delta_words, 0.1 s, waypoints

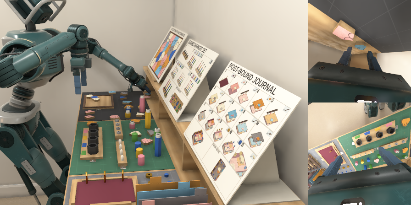R -278 362 1271, 1 100 0, -2 0 100, 110. L -41 615 2100, 50 70 51, -71 -1 71, 47. Base. Camera 652, 1 31 95, 100 -2 0

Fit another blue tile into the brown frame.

R right 0 tipleft 1 L right 11 down 12 away 10 cw 1 B500500500
